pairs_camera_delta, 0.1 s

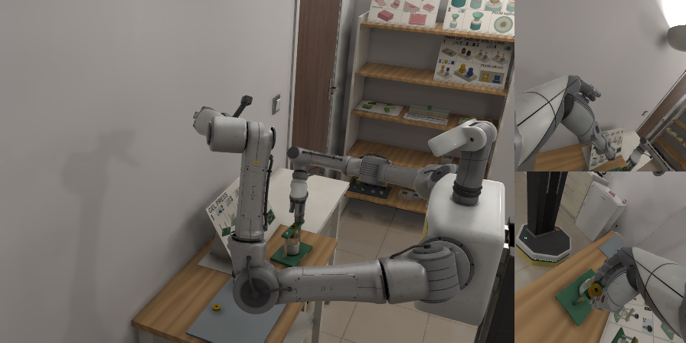R 173 180 2120, -3 90 44, -20 43 -88, 33, tips 14 25 135, 25 75 136, 7 75 136, -11 43 71. L -75 -123 1343, 38 6 92, 85 38 -37, 104, tips 9 10 133, 25 -112 135, 7 -113 135, -11 -113 131. Base. Camera 1252, 3 -90 -44

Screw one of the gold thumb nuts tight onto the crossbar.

R: position x=+1 y=+1 z=+4 grip=-7 thumb thumb_x=+0 thumb_y=+2 thumb_z=+0 index index_x=+0 index_y=-6 index_z=+0 middle middle_x=+0 middle_y=-5 middle_z=+0 ring ring_x=+0 ring_y=+0 ring_z=+0 | L: position x=+1 y=+0 z=+0 rotation rx=+0.1 ry=+0.0 rz=+0.0 | base forward=+0 left=+0 turn_left=+0.0
